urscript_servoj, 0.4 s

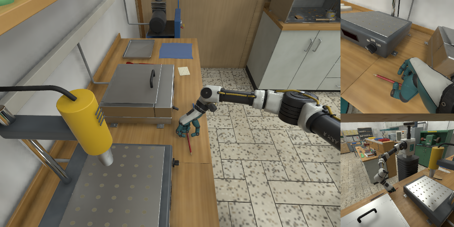R joints 0 73 70 115 -61 -31, 389 -562 27, -5 42 -91, 99 13 0, 13, tips 17 27 106, 17 67 108, 6 44 74, -10 40 66, -21 39 60. Torso joints 358. Camera 432 -49 718, 5 -69 -72, -100 -5 -2
servoj([-0.0050, 1.2683, 1.2225, 2.0038, -1.0659, -0.5495])
rq_move(220)
set_thumb([0.017, 0.027, 0.106])
set_index([0.017, 0.067, 0.108])
set_middle([0.006, 0.044, 0.074])
set_ring([-0.010, 0.040, 0.066])
set_little([-0.021, 0.039, 0.060])
set_torso([0.358])

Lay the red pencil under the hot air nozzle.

servoj([0.0776, 1.1689, 1.1405, 1.9026, -1.1173, -0.5906])
